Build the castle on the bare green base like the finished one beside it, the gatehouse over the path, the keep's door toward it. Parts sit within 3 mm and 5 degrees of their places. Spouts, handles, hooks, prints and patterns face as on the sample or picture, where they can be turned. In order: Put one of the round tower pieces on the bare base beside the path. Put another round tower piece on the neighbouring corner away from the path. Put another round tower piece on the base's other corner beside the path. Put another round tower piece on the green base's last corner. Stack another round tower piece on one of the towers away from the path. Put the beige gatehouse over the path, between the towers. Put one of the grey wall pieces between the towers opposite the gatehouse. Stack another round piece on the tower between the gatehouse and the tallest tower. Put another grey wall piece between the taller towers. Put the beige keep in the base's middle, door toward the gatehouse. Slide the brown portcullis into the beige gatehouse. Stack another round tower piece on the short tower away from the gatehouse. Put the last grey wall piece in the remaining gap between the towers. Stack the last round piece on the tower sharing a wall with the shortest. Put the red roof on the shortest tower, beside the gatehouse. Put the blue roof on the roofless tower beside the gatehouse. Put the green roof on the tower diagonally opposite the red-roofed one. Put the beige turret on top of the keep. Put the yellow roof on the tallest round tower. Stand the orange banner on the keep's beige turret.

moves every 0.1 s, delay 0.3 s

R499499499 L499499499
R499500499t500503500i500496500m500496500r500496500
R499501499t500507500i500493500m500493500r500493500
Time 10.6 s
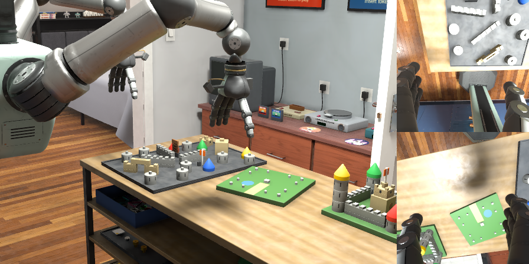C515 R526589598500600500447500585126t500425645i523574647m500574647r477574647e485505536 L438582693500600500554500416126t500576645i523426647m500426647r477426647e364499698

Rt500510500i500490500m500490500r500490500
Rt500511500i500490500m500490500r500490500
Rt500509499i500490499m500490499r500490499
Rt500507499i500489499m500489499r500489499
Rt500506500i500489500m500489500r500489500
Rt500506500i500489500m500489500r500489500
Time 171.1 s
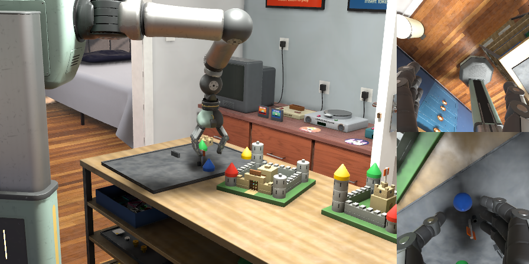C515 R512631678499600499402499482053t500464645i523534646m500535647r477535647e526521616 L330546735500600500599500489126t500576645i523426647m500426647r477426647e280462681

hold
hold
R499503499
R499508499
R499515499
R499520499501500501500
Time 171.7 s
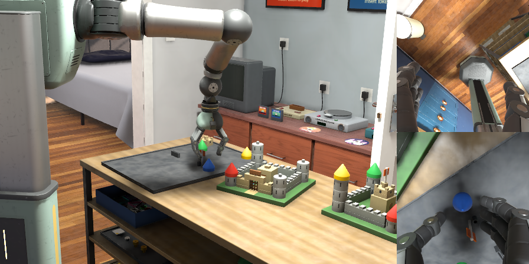C515 R511633678499600499402499482053t500464645i523534646m500535647r477535647e526522617 L330546735500600500599500489126t500576645i523426647m500426647r477426647e280462681

R499520499
R499516499t500501500i500499500m500498500r500498500
R499511499t500505500i500495500m500495500r500495500
R499506499t500508500i500492500m500492500r500491500
Rt500511500i500489500m500489500r500489500
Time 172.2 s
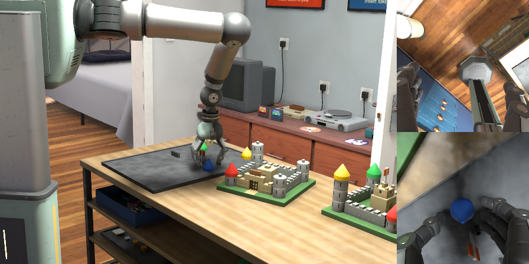C515 R511642678498600500402498482053t500464645i523534646m500535647r477535647e526524620 L330546735500600500599500489126t500576645i523426647m500426647r477426647e280462681

Rt500512500i500489500m500488500r500488500
Rt500505500i500489500m500495500r500488500
Rt500498500i500489500m500500499r500488500
Rt500506498i500500499m500494498r500499499
Rt500516495i500498498m500489497r500497498
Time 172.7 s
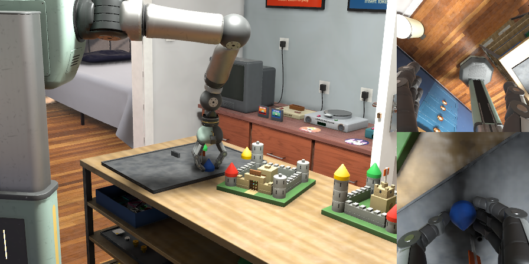C515 R511645678498600500402498482038t500472645i523523646m500528648r477522647e526525622 L330546735500600500599500489126t500576645i523426647m500426647r477426647e280462681

Rt500527490i500495497m500485496r500495496
Rt500527490i500491497m500483496r500491496
Rm500480495
Ri500490497r500491497
Rm500479494
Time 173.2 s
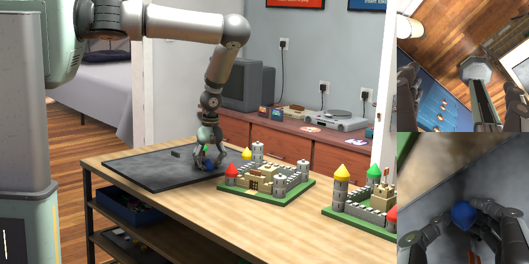C515 R511645678498600500402498482037t500475644i523519645m500529647r477516645e526525622 L330546735500600500599500489126t500576645i523426647m500426647r477426647e280462681

R499494499
R500487498
R502477496500502500500
R506470491500504500500
R514469481500508500500
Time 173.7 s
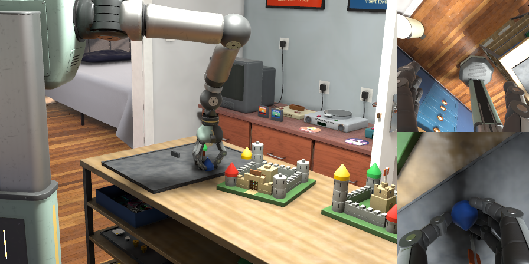C515 R512644678498600500402498482036t500475644i523518645m500529647r477516645e526525622 L330546735500600500599500489126t500576645i523426647m500426647r477426647e280462681

R523471470500512500500
R528477463500515500500
R531482460500516500500e495495457 Le502500502
R534487458499517501500
R534489458500517501500
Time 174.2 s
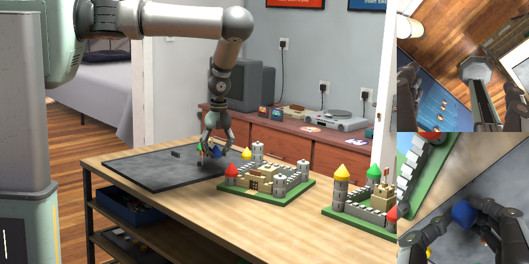C515 R519629668498600501400498497036t500475644i523518645m500529647r477516645e526520607 L330546735500600500599500489126t500576645i523426647m500426647r477426647e279462681

R533491457500517500500
R533491458500517500500
R534491458500517500500e489498474
R534491457500517500500e489498476
R533491457500517500500e490498479
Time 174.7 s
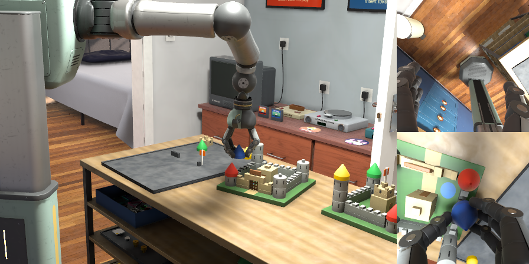C515 R537623645497600501404497528036t500475644i523518645m500529647r477516645e521516584 L330546735500600500599500489126t500576645i523426647m500426647r477426647e280462681

R533492458500516500500e492498483
R531494462500515500500e494500490
R526499467500513500500
R520505473499510499500
R513509481499507499500
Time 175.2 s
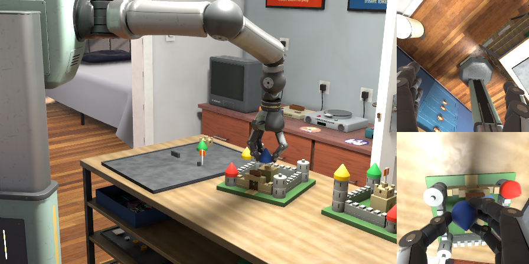C515 R554619625497600503416496555036t500475644i523518645m500529647r477516645e515515571 L330545735500600500599500489126t500576645i523426647m500426647r477426647e280462681

R507509491
R502508496500501500500
hold
hold
hold
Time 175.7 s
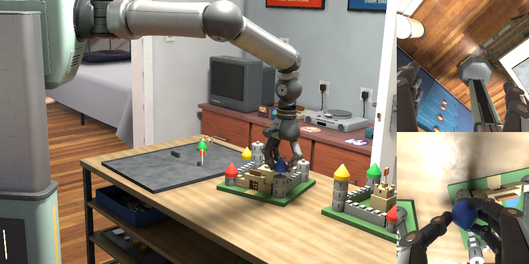C515 R564623613497600503426496568036t500475644i523518645m500529647r477516645e515515570 L330545735500600500599500489126t500576645i523426647m500426647r477426647e280462681

R498500500
R498501501
R499501501
R499501500
R499503500
R499504499
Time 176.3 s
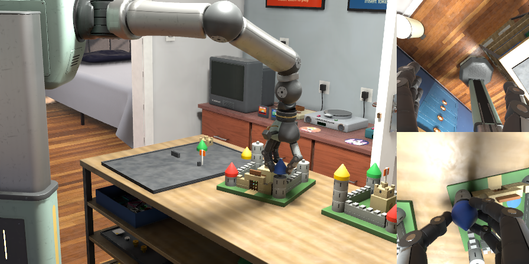C515 R564624613497600503426496568036t500475644i523518645m500529647r477516645e515516571 L330545735500600500599500489126t500576645i523426647m500426647r477426647e280462681

R499505499
R499506499
R499506500
R499504500
hold
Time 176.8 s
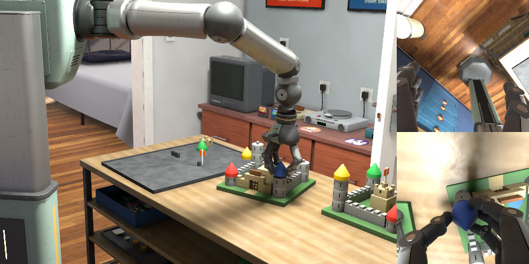C515 R564626613497600502427496568036t500475644i523518645m500529647r477516645e516516572 L330546735500600500599500489126t500576645i523426647m500426647r477426647e280462681

R499501499
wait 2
Rt500512497i500495499m500489498r500496499
R499500499t500501500i500499500m500499500r500499500
Rt500499500i500501500m500501500r500501500
R499499499
Rt500500499i500501500m500501500r500501500
R499498499t500500499i500501500m500501500r500502500
R499497500t500496500i500506500m500505500r500506500
